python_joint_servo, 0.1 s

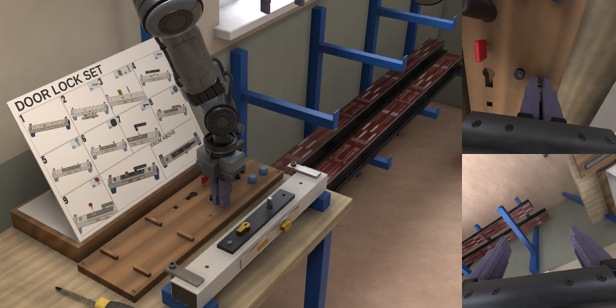R joints 30 -11 -23 78 6 -110 19, 547 -24 1225, 0 0 -100, 0 100 0, 94. L joints 40 48 -101 83 -36 -25 -134, 305 314 919, 0 0 -100, -93 -36 0, 7. Torso joints 771. Base. Camera -653 919 1719, 71 -47 -52, -55 -83 0
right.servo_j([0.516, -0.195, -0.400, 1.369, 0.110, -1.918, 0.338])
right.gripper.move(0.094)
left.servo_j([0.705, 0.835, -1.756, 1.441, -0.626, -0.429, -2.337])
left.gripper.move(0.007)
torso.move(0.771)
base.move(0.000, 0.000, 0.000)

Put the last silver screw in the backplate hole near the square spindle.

left.servo_j([0.709, 0.843, -1.754, 1.455, -0.632, -0.433, -2.332])
left.gripper.move(0.000)
